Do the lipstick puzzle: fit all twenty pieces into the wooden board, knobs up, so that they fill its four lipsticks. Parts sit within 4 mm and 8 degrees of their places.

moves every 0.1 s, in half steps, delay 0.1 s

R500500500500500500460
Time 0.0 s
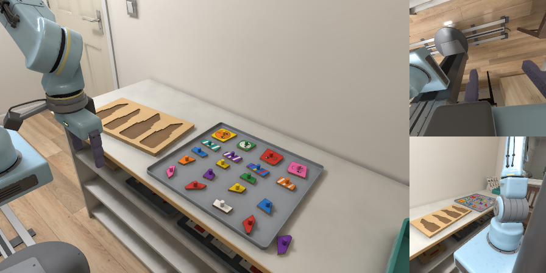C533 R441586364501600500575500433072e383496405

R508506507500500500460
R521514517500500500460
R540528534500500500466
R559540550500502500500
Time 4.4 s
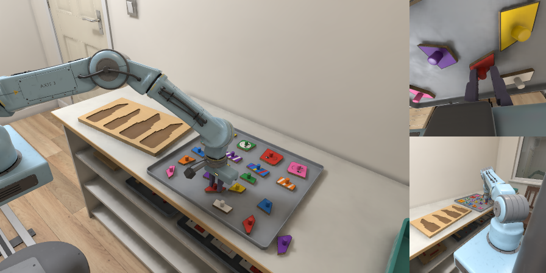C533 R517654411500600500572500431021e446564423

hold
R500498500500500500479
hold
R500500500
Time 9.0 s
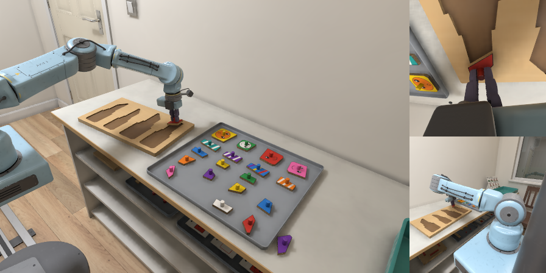C533 R479648502509599494415511551011e395579498

R499508502
R497506501
R497504501501500503500
R500506500507500509500
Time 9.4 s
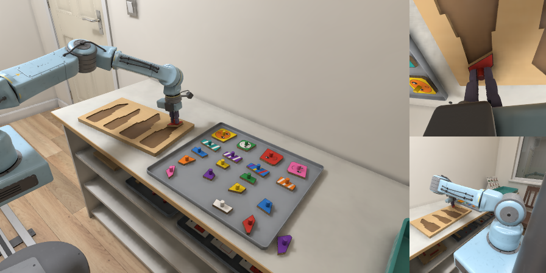C533 R479650503509599494415511551011e395580498

R502508501510500517500
R504508502509500515500
R504506502
R502504501
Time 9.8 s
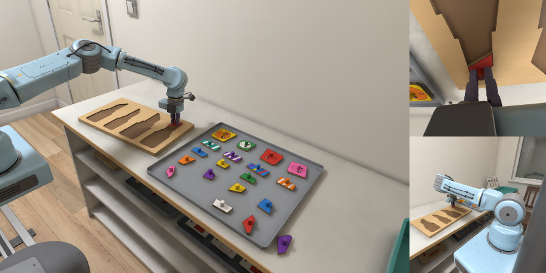C533 R480652503500600500414501552011e401580495

hold
hold
R503504499500500500515
R503504497
hold
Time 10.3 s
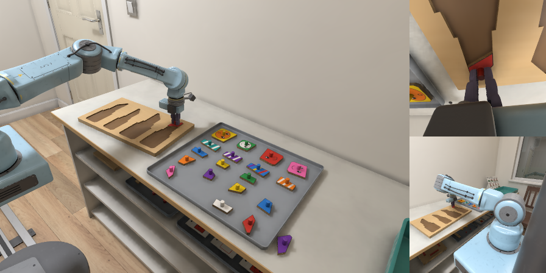C533 R480652503500600501414500552012e401580494

hold
R501498498
hold
hold
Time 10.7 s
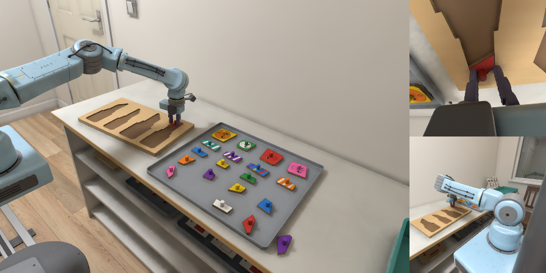C533 R480652502500600500414500552026e402580494

hold
R503474499
R504448495500496500500
R503446482500478500500
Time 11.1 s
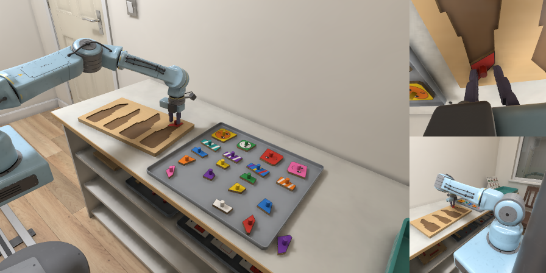C533 R481648502500600500414500551026e402578494

R500462463499458502500
R498476441499436502500
R498486426500420500500e509444478
R497496417500416500500e516446472
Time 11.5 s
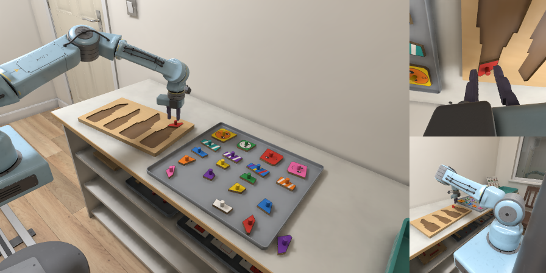C533 R481641492500600501401500516026e402567491

R497500417499414502500e521446463
R498498415499412502500
R498498415500414500500
R496500414500414500500
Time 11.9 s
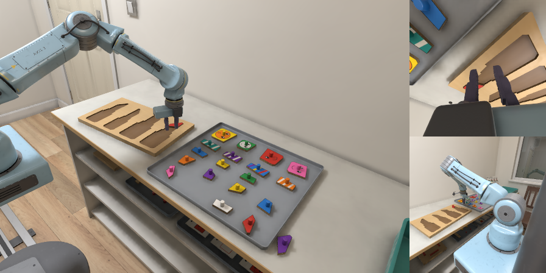C533 R480641474500600501412500453026e407555483

R496500414499412502500
R498500415499412502500
R497500417500414500500e530460437
R496500416500414500500
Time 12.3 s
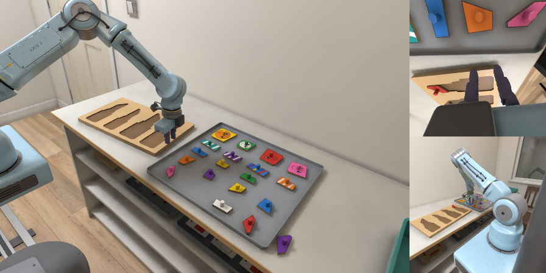C533 R479641455499600501459500409026e414543469

R497500419500414500500
R499504424500414500500
R498508432500414500500
R497516449500414500500
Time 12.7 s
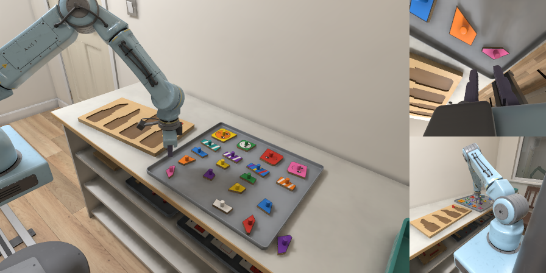C533 R479641438500600500523501403026e420535453

R498522462500416500500
R499524480500428500500
R499520491500446500500
R500512496500470500500
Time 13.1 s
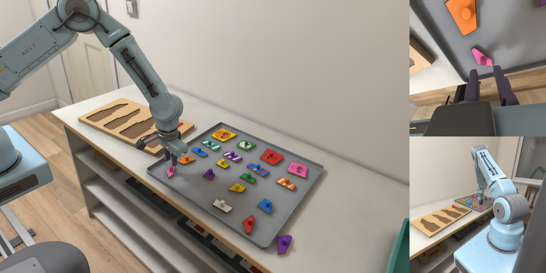C533 R478646431500600500573500431026e426533440

R501504498
hold
hold
hold
R500512500
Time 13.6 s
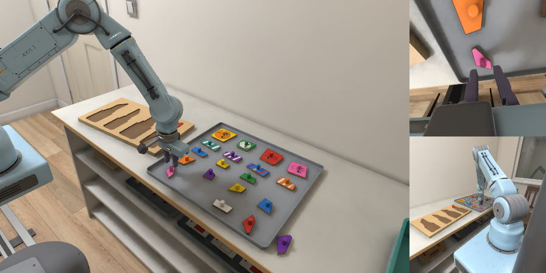C533 R478647431500600500578500438026e427534438

R499526502
R500530500
R501526498500500500495
R502520496
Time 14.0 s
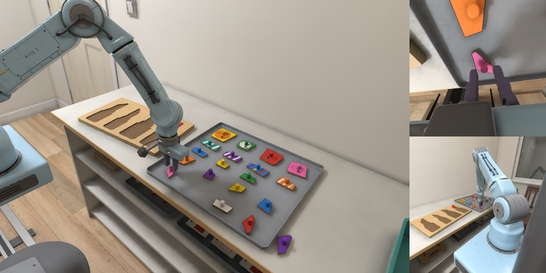C533 R478651431500600500578500438026e429537438

R503514497
R503508499
hold
hold
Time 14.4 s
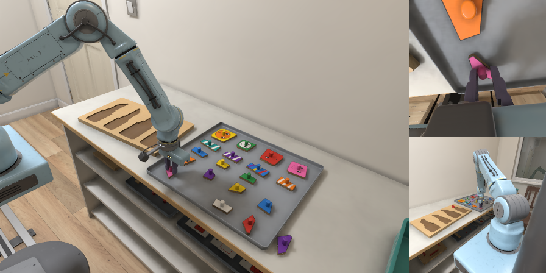C533 R479654431500600500578500437021e430539438

R500498500500500500479
hold
R500500500
hold
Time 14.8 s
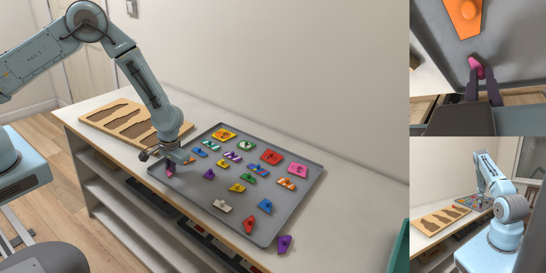C533 R479654431500600500578500437012e430539438

hold
hold
hold
hold
R500478500e488488508
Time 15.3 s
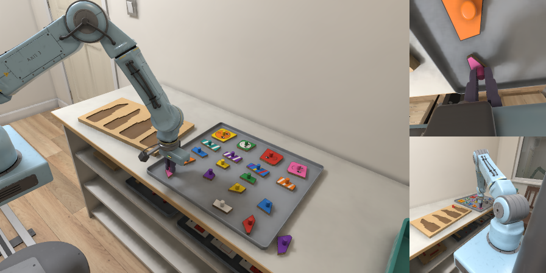C533 R479654431500600500578500437011e430539438

R498454504
R489438521
R479438545501498503500
R463454580501496503500
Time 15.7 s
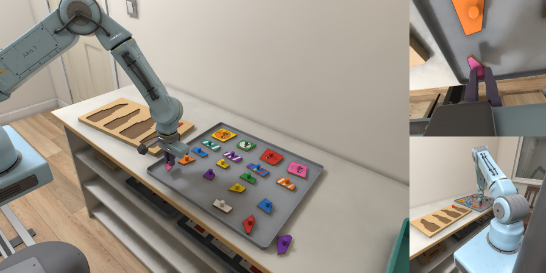C533 R478646432500600500578500437011e426533440

R448476606501496503500
R442492621502498505500
R442498621502498505500
R442500621503496503500
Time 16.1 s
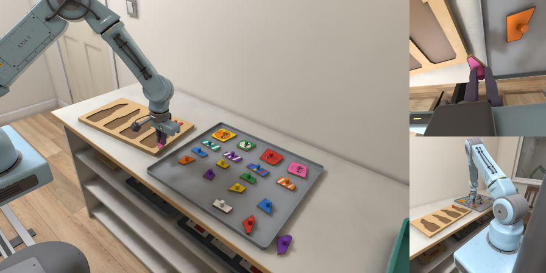C533 R468639453497600502579503439011e415528451

R442500621503496503500e454504563
R442500619503498503500e454508563
R442502619503496503500e455512557
R442500621505496504500e456514555
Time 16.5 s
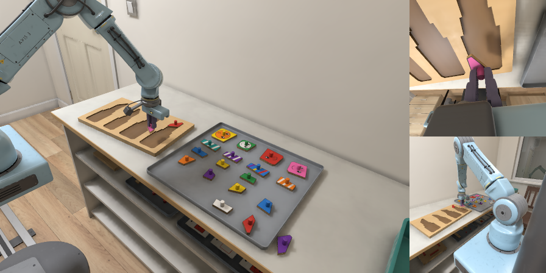C533 R455639480495600503581506441011e405528464

R441500623503498503500e456518553
R441500623503498503500e457522552
R442502619503496503500e460526551
R447502612503496503500e466530546
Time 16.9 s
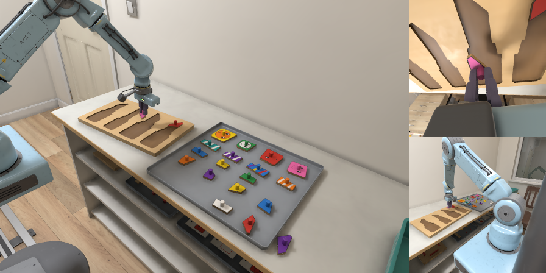C533 R442639507492600505582510443011e395532476

R451508603503496503500e472534542
R463520575503498503500e484534534
R475530550503498503500e493534527
R489532521
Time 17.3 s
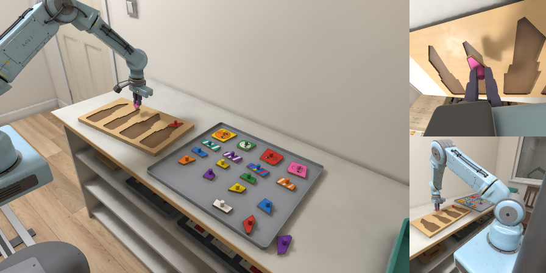C533 R432641528489599507583513446011e389539485

R498526506
R501512498
R501504498
hold
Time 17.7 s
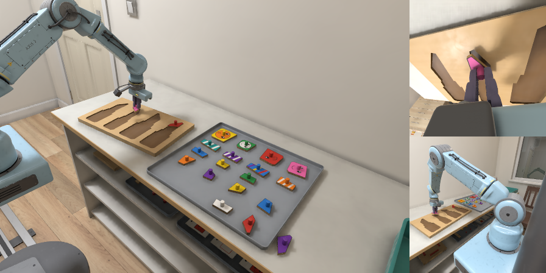C533 R431647531488599507583514446011e390543488

hold
R500502500
R500506500
R498510499503500499500
R498512499
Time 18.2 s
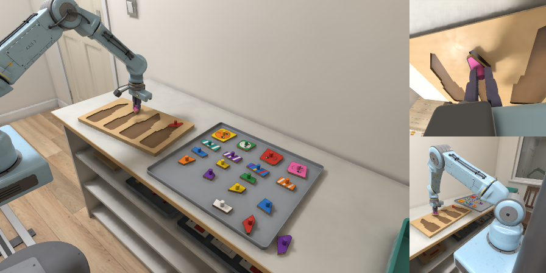C533 R431647531488599507583514446011e390544488

R500512500
R502512501
R503506499
R503502497497500497500
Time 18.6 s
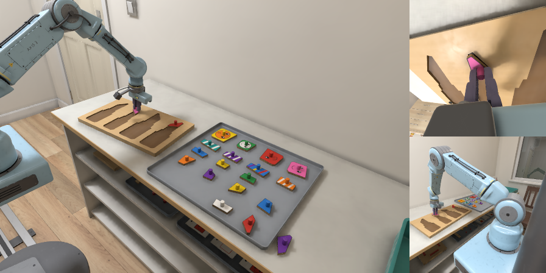C533 R431650531489599508583514446011e390545488

R500504500492500488500
R499508502487500479500
R499508502490500483500
R499506502
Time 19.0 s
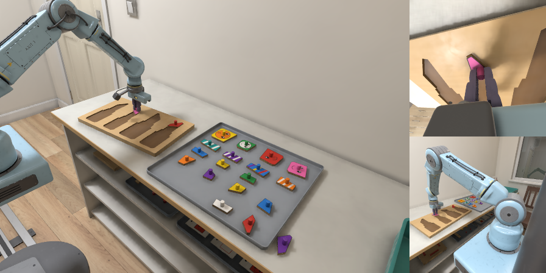C533 R431651531497600503584504446011e385546491

R499504502499500497500
hold
hold
R499502502500500500515
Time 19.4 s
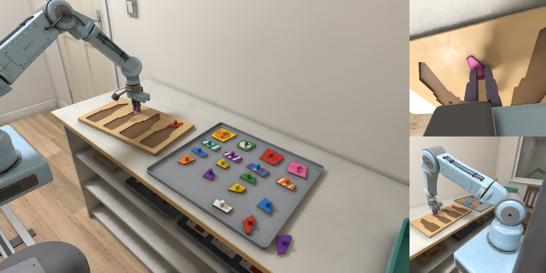C533 R430652531501600501584500446011e383547493

hold
R497502503
hold
hold
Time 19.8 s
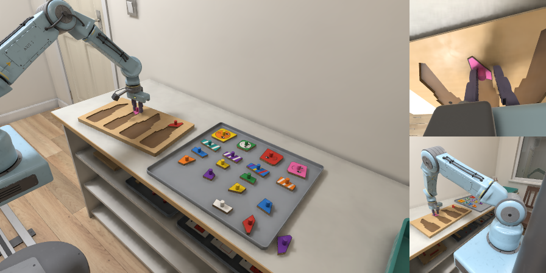C533 R430652532501600500584500446026e382547493

hold
R497482501
R497466503
R497460501
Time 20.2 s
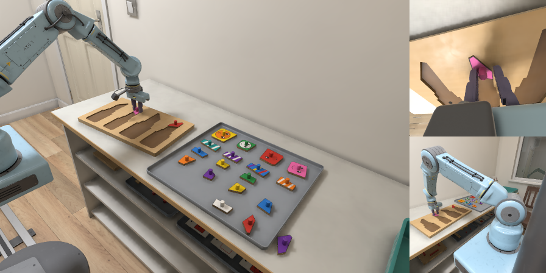C533 R430651532501600501584500446026e382546493

R499464502
R499478502
hold
R500500500
